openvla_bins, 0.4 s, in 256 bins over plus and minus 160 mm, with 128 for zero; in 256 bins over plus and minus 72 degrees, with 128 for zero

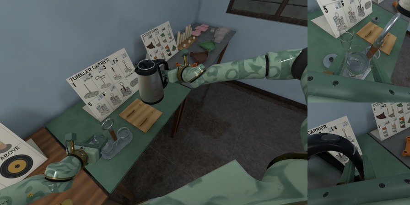R 63 -160 661, -49 -29 82, 83 -43 34, 19. L -244 161 579, 14 -26 96, 99 11 -11, 57. Base. Camera 1468, 0 -66 -75

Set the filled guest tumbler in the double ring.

128 128 128 128 128 128 0 133 147 154 128 128 128 124 128 128 128
